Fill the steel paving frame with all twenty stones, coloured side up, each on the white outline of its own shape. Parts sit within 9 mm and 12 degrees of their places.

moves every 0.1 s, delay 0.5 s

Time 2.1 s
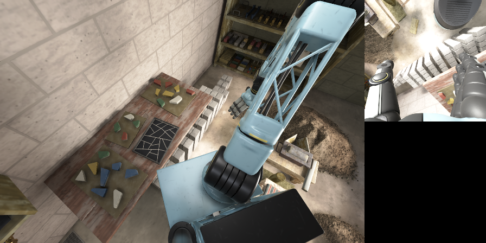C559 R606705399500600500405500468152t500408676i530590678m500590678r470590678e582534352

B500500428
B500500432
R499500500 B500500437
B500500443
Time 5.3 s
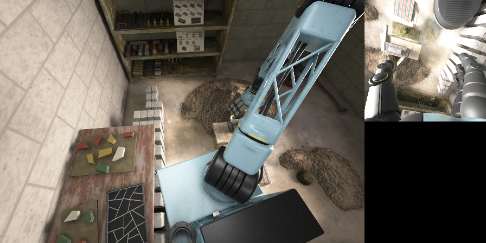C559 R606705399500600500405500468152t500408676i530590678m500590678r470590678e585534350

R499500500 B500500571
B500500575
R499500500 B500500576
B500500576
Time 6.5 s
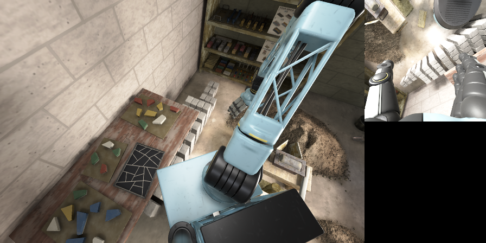C559 R605705399500600500405500468152t500408676i530590678m500590678r470590678e586534350

B500500526
B500500515
R502500500
hold
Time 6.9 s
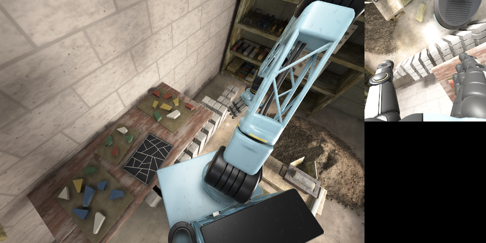C559 R605705399500600500405500468152t500408676i530590678m500590678r470590678e585534350

hold
hold
hold
R500501500
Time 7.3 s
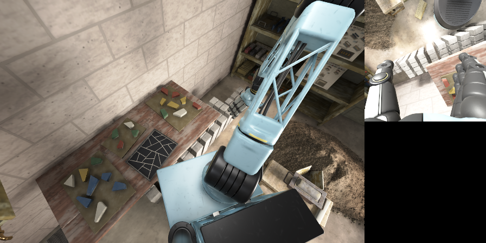C559 R605705399500600500405500468152t500408676i530590678m500590678r470590678e584534351

R500505500e500505500
R500512500e500512500
R500519500e500519501
R500525500e501523503
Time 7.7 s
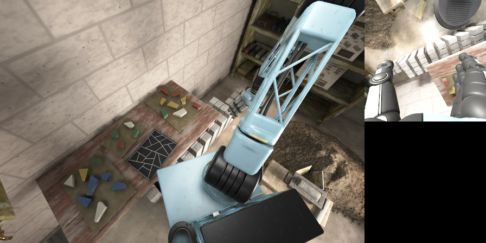C559 R606705399500600500405500468152t500408676i530590678m500590678r470590678e584534351

R500525500e501523502
R500522500e501522500
R500520500e500521499
R500520499e499521500
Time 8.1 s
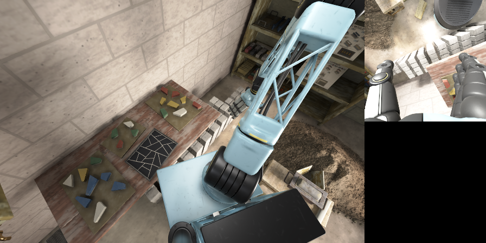C559 R606706399500600500405500468152t500408676i530590678m500590678r470590678e585533351

R500521500e500521500
R500520500e500520499
R500517500e499518497
R499510500e498513496
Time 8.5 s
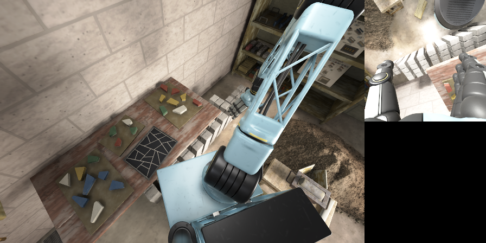C559 R606707399500600500405500468152t500408676i530590678m500590678r470590678e585534352

Re498506497
hold
hold
R501501500
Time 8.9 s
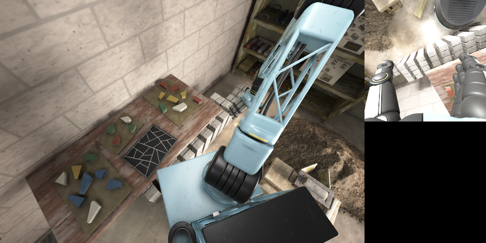C559 R606707399500600500405500468152t500408676i530590678m500590678r470590678e585535352

hold
Ri500501499r500501499
Ri500509496r500509496
Ri500517491r500517491
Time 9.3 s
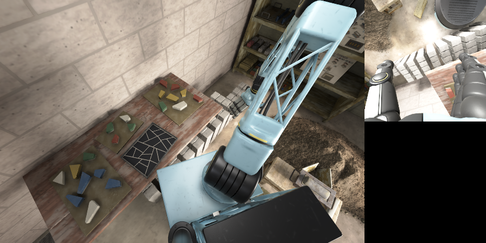C559 R606705399500600500405500468152t500408676i530590678m500590678r470590678e584534351

Ri500526485r500526485
Ri500521487r500521487
Ri500515490r500515490
Ri500510492r500510492
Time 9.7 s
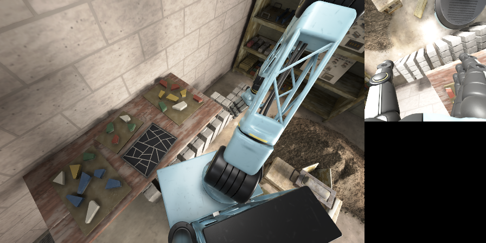C559 R606705399500600500405500468152t500408676i530591678m500590678r470591678e584534351

hold
Ri500502498r500502498
R498500500t500503500m500498500
R494501501t500506500m500494500
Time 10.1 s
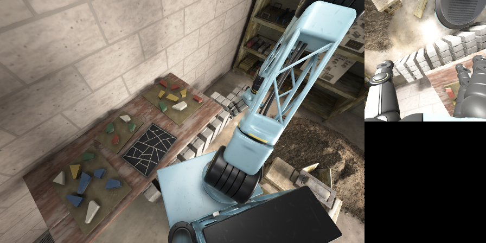C559 R606705399500600500405500468152t500407676i530615665m500590678r470615665e584534351

R486503503500499500500t500509500m500491500
R473506507t500510500m500490500
R460508511500499500500t500510499m500490499
R451509513500498500500t500508499m500490499
R447510514500498501500t500507500m500490500
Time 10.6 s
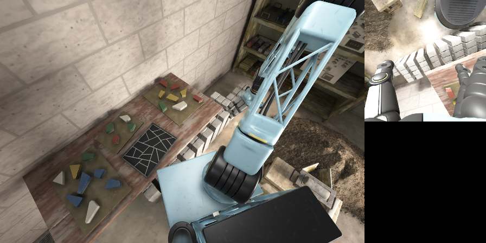C559 R605705399500600500405500468152t500409676i530622659m500589678r470622659e584534351

R446510514500498501500t500506500m500490500
R446511514500498501500t500507500m500489500
R446511514500498501500t500507500m500489500
R446510514500498500500t500508500m500489500
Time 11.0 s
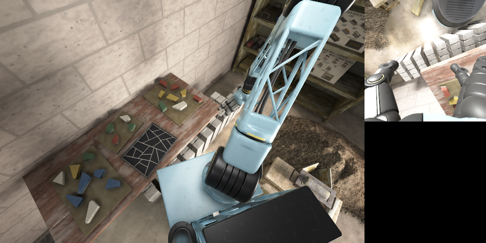C559 R592708403500600500406500467130t500422676i530622660m500575678r470622660e578535355

R446510515500498500500t500508500m500489500e461509517
R446510515500498501500t500509500m500489500e462511516
R446511514500497501500t500509499m500495500e465512514
R446511514t500509499m500495500e466512512
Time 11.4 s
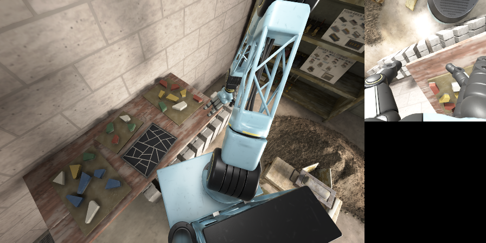C559 R569713409499600500407499464109t500429676i530622660m500562678r470622660e565537363

R446511514500498501500t500509500m500496500e465513511
R446510515500498501500t500509500e465514510
R446510514500498501500t500500501m500499500
R446511514500498501500t500504500i500502498m500491499r500502498
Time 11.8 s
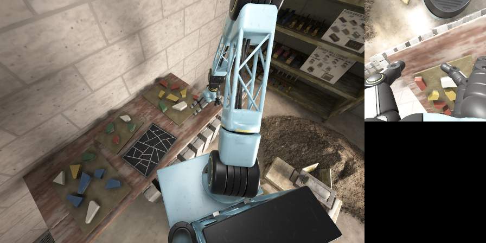C559 R545717415499600499408498461087t500438676i530622660m500549678r470622660e549542370

R446511514500498501500t500501500i500503497m500499500r500503497
R446511515500498500500t500505499
R446510514500498500500t500505500
R446510514500498501500t500504500i500503497m500496500r500503497
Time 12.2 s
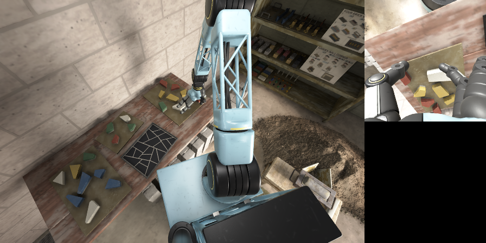C559 R522722421498600499409498459074t500448676i530622660m500545678r470622660e533547375

R447511514500498501500i500505496m500501500r500505496
R448511515501498501500e467520502
R450510513501498501500t500501500i500503497r500503497e468520501
R456508511500498501500
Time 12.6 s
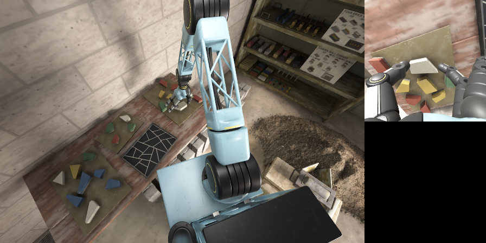C559 R498727427498600498410497456069t500450676i530621660m500543678r470621660e518555378

R467506509500498501500
R478504507
R488502503
R496501501
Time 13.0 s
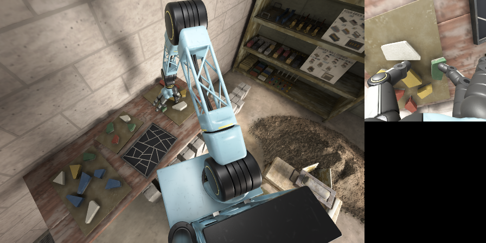C559 R475731433497600498412496453067t500453676i530625657m500543678r470625657e504563380

hold
hold
hold
hold
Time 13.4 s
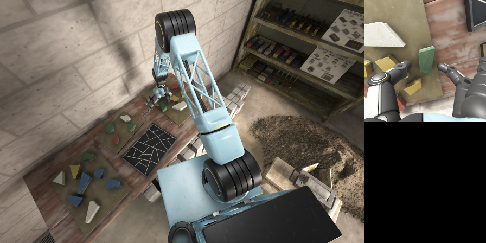C559 R462734437497600497413496452067t500453676i530625657m500544678r470625657e495570380

hold
R498506501t500501500m500499500
R496512502500500499500t500505500m500496500
R496518502m500495500
R498520500t500505500m500495500
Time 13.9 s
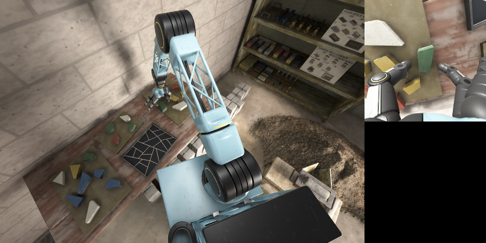C559 R461734437496600498413495452067t500453676i530625657m500544678r470625657e495571380

R500517500t500505500m500495500
R501512500t500505500m500495500
R500506500t500505500m500495500
R500503500t500505500m500495500
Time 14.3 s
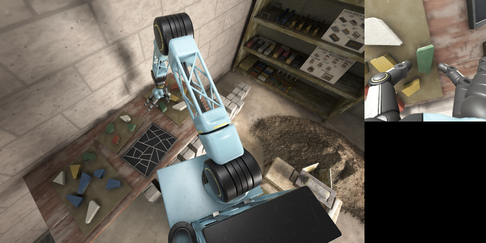C559 R460737438497600498413496452063t500455676i530625657m500542678r470625657e493573381

Rt500505500m500495500
Rt500505500m500495500
Rt500505500m500495500
Rt500501500m500495500
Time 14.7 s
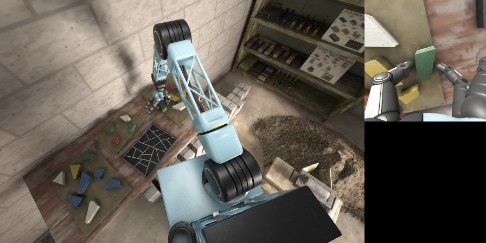C559 R460744438497600498413496452053t500460676i530625657m500537678r470625657e492579383

Rt500503499i500499501m500496499r500499501
Rt500509497i500494505m500487496r500494505
Rt500515496i500493506m500479493r500493506
Rt500516495i500492506m500477492r500492506
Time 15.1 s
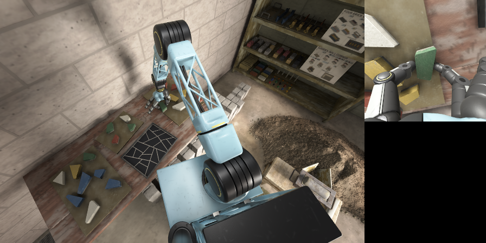C559 R460744438497600498412496452042t500465676i530625657m500531678r470625657e492580383

R500498500t500517495i500492506m500477492r500492506
R500491500i500492506r500492506
R500482499i500492505r500492505
R500473498501499500500i500492505r500492505
R499468495i500492505r500492505
R496473482500497500500i500492505r500492505
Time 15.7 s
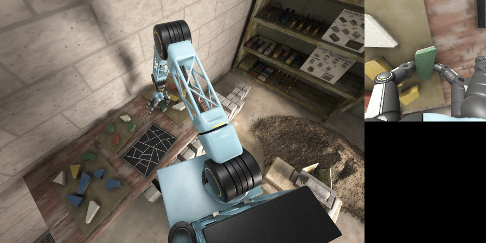C559 R460745438497600498412496452037t500467676i530618662m500528678r470618662e492580383

R493482468499495500500i500492504r500492504e493476483
R490491453499494500500i500493503r500493503
R487496443500493500500
R486499438500493500500i500496502r500496502
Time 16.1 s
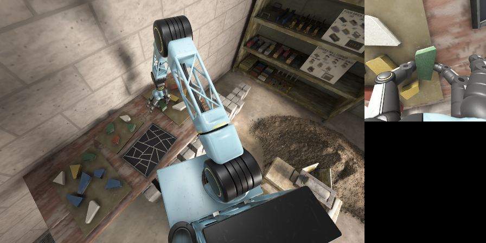C559 R460738438497600498413497451037t500468676i530608669m500528678r470608669e493574381

R486499437499493500500
R486499437499493500500
R487499437500493500500
R487499437500492499500
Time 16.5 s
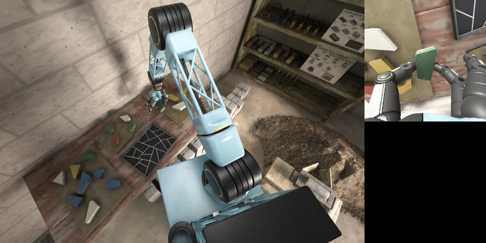C559 R457730425497600498416496446037t500468676i530598675m500528678r470598675e491563374

R486499437499492499500
R486499437499493500500
R487499437499493500500
R487499437499493500500
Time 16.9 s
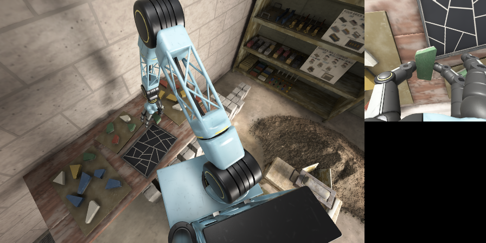C559 R451730398497600498422496437037t500468676i530594676m500528678r470594676e484555364

R486500437499493500500
R486500437499492500500
R486500438499492500500
R487503440500493500500
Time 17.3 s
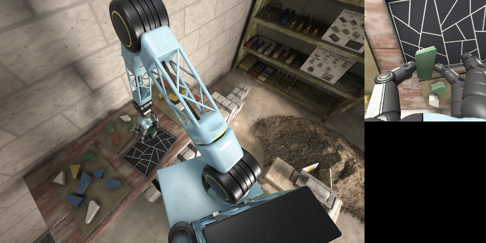C559 R445730370497600498430496429037t500468676i530594676m500528678r470594677e473550352

R488506445500493500500
R491508455499494500500
R493508468499496500500
R497506482499497500500
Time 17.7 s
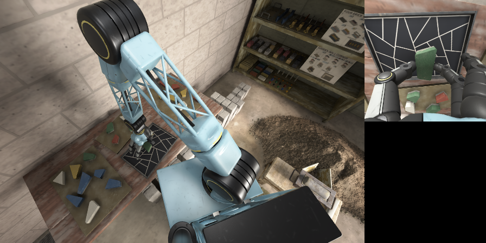C559 R440730343497600497438496421037t500468676i530594677m500528678r470594677e462548337

R498504491
hold
R500500500
hold
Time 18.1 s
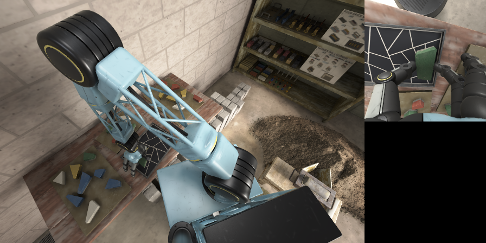C559 R435733319498600497446496416037t500468676i530594676m500528678r470594677e451549321

hold
hold
R500501500
R499502500499500501500
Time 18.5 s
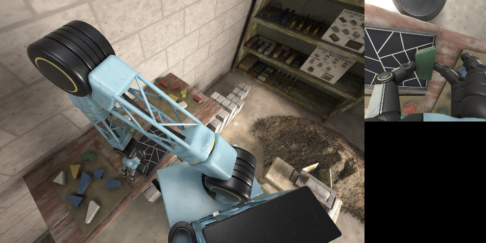C559 R433735314498600496449496414037t500468676i530594677m500528678r470594677e447552317

R499505499
R500508500
R500511499499501501500
R500513500498501501500
R501514501496500502500
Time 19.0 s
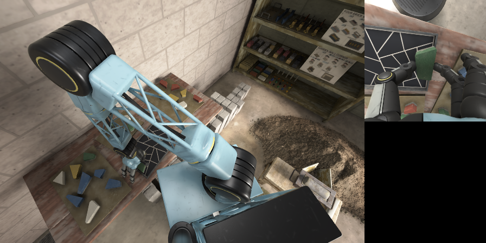C559 R433735314498600496449495414037t500468676i530594677m500528678r470594677e447552318

R501513501495500502500
R501510501496500502500
R500507501497500502500
R500504500
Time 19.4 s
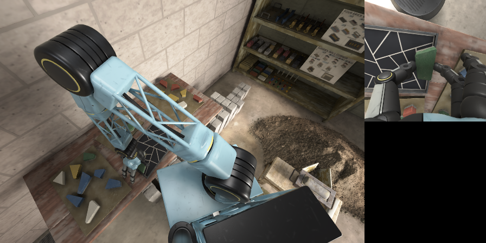C559 R433739314497600494448494415037t500468676i530594677m500528678r470594677e446555321

R501502500499500501500
hold
hold
hold
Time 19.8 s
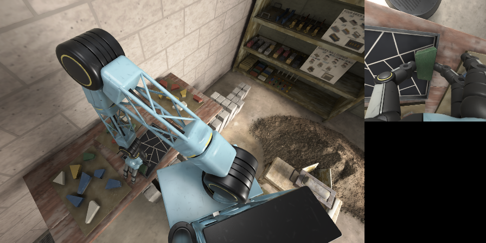C559 R433745314495599489448488415037t500468676i530594677m500528678r470594677e447562331

Rt500512497m500482494
Rt500504499m500494498
Rt500499500m500500501
Rm500500501
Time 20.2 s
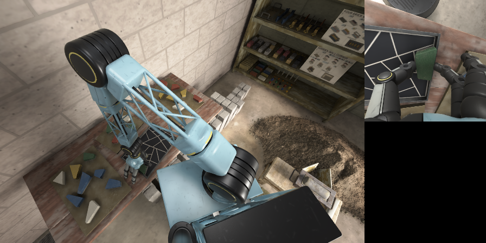C559 R433746314493599487449486415037t500468675i530594677m500528678r470594677e448564335

Rt500499500m500500499
R500500500t500499500m500499499
Rt500496500m500501499
Rt500495500m500502499
Rt500496500m500502499
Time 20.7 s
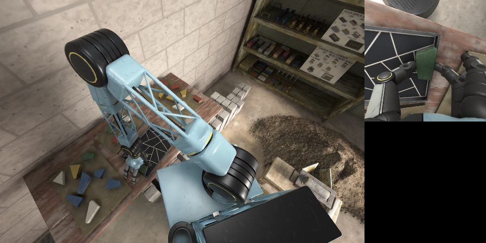C559 R433746314493599487449486415040t500467675i530594677m500531679r470594677e448564335

Rt500499500m500501500
Ri500515492m500502500r500515492
Ri500517491r500517491
Ri500517490r500520488
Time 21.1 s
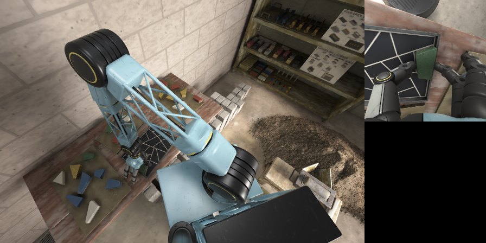C559 R433746314493599487449485415043t500465675i530594677m500532678r470594677e448564335

Ri500516489r500516489
Ri500513490r500512490
R500498500t500498500i500509492m500503500r500508494
R500490501t500495500m500506500
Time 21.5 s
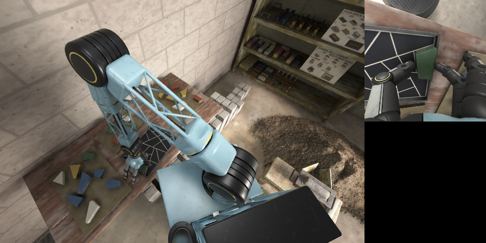C559 R433746314493599487449485415048t500463675i530602673m500534678r470602673e448564336

R501480502i500503498r500503498
R502469509500503500500
R503464519500506500500
R506470535501510499500
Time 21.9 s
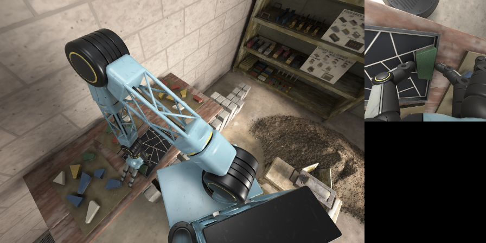C559 R433746314493599487449485415048t500463675i530621660m500535678r470621660e448564336

R507480549501513499500
R507491557501515499500
R509498561501516499500e523500526
R510500562501515499500e520503524
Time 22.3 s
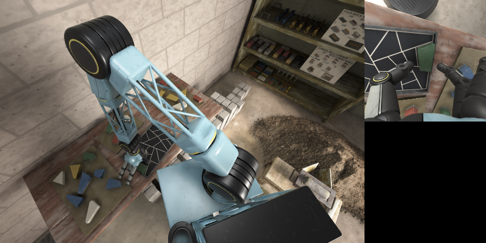C559 R433736317493599488446486417058t500459675i530625657m500540678r470625657e453556335

R510500561501515499500e519504522
R509500561501515499500e517505520
R509500562501515499500
R509500562501515499500
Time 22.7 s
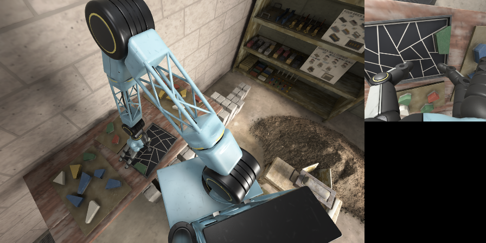C559 R436729334492599490433487427059t500458675i530625657m500540678r470625657e466548342

R510500561501515499500
R509500561501515499500
R509500561502515498500
R509501561502516498500
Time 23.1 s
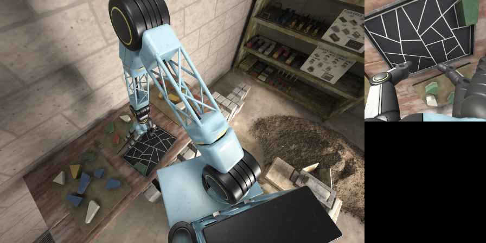C559 R440728365491599493416489447059t500458675i530625657m500540678r470625657e475549352

R509500561501515499500e502515513
R510500561501515499500
R509500562501515499500
R508501561501515499500
